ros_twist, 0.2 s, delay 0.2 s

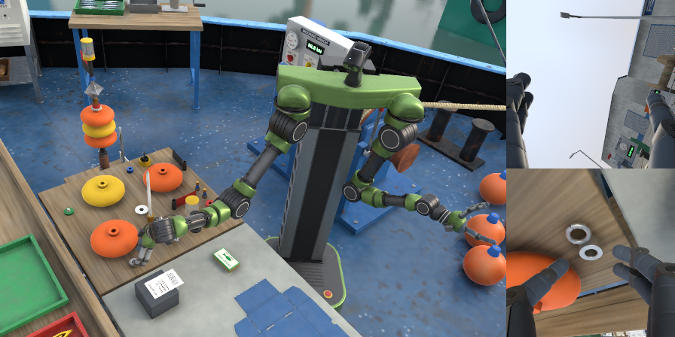R 461 -753 857, 7 -42 -91, 98 18 0, 50, tips 0 -34 146, 12 33 147, -12 33 147. L 402 523 1099, 59 55 59, 43 40 -81, 126, tips 0 75 145, 12 -74 147, -12 -74 147. Base. Camera 1528 -447 2178, -78 6 -63, -1 100 10

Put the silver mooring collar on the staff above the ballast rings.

right_twist: {linear: {x: 0.005, y: -0.016, z: -0.041}, angular: {x: 0.00, y: 0.00, z: 0.00}}
right_gripper: {position: 0.050}
right_thumb: {thumb_x: 0.000, thumb_y: 0.000, thumb_z: 0.000}
right_index: {index_x: 0.000, index_y: 0.000, index_z: 0.000}
right_middle: {middle_x: 0.000, middle_y: 0.000, middle_z: 0.000}
left_twist: {linear: {x: 0.000, y: 0.000, z: 0.000}, angular: {x: 0.00, y: 0.00, z: 0.00}}
left_gripper: {position: 0.126}
left_thumb: {thumb_x: 0.000, thumb_y: 0.000, thumb_z: 0.000}
left_index: {index_x: 0.000, index_y: 0.000, index_z: 0.000}
left_middle: {middle_x: 0.000, middle_y: 0.000, middle_z: 0.000}
cmd_vel: {linear: {x: 0.000, y: 0.000}, angular: {z: 0.00}}
